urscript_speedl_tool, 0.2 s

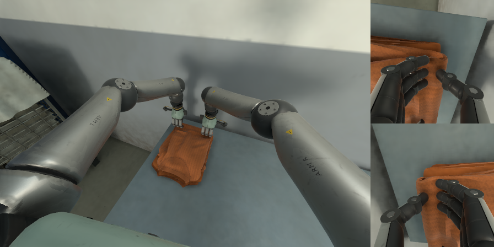R 142 611 537, 5 99 12, -38 13 -92, 12, tips 0 -15 144, 23 14 147, 0 15 147, -23 15 147. L -34 608 607, 6 99 12, 36 -13 92, 11, tips 0 15 144, 23 -14 147, 0 -14 146, -23 -14 147. Base. Head 12 45. Camera 693, 0 71 70, 100 0 0

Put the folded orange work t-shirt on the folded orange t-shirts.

speedl(in_tool([-0.004, -0.007, 0.039, 0.00, 0.00, 0.00]), a=5) # right
rq_move(226) # right
set_thumb([0.000, 0.000, 0.000]) # right
set_index([0.000, 0.000, 0.000]) # right
set_middle([0.000, 0.000, 0.000]) # right
set_ring([0.000, 0.000, 0.000]) # right
speedl(in_tool([0.002, 0.005, 0.035, 0.00, 0.00, 0.00]), a=5) # left
rq_move(228) # left
set_thumb([0.000, 0.000, 0.000]) # left
set_index([0.000, 0.000, 0.000]) # left
set_middle([0.000, 0.000, 0.000]) # left
set_ring([0.000, 0.000, 0.000]) # left
set_base([0.000, 0.000, 0.00])
set_head([0.00, 0.00])
